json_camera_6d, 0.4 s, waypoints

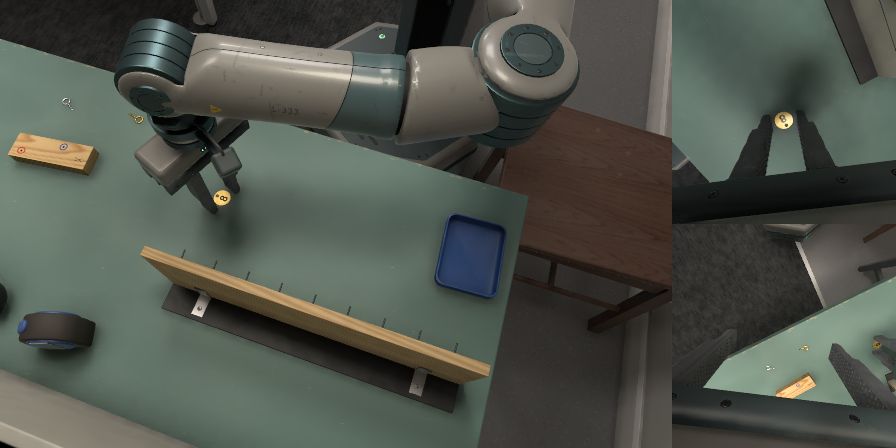R -290 -352 579, -1 39 92, 58 75 -31, 128. L -169 -43 675, -2 40 92, -66 69 -31, 33. Camera 620, 1 -39 -92
{"right": {"position": [-0.290, -0.352, 0.579], "rotation": [0.816, -0.530, 0.231, 0.578, 0.755, -0.311], "gripper": 0.128}, "left": {"position": [-0.169, -0.043, 0.675], "rotation": [0.755, 0.606, -0.250, -0.655, 0.689, -0.311], "gripper": 0.033}}

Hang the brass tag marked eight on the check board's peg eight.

{"right": {"position": [-0.290, -0.352, 0.579], "rotation": [0.816, -0.531, 0.229, 0.578, 0.754, -0.311], "gripper": 0.128}, "left": {"position": [-0.169, -0.042, 0.679], "rotation": [0.756, 0.606, -0.250, -0.655, 0.688, -0.312], "gripper": 0.022}}
